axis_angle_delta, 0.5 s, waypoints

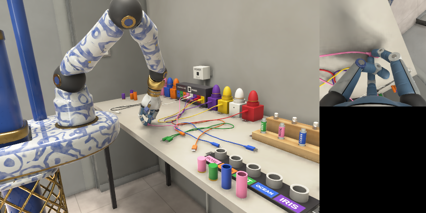R 366 15 16, -11 33 -94, -28 89 35, 16, tips 0 29 103, 10 -1 144, -9 0 144. Base. Camera -71 -895 360, 47 84 -26, 86 -50 -7

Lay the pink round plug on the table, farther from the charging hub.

position: 0.0 0.0 0.1; rotation: -0.95 -0.27 -0.16 0.1; gripper: 2.9; thumb: 0.0 0.0 0.0; index: 1.1 0.6 -0.1; middle: -1.1 0.6 -0.1
base: 0.0 0.0 0.0
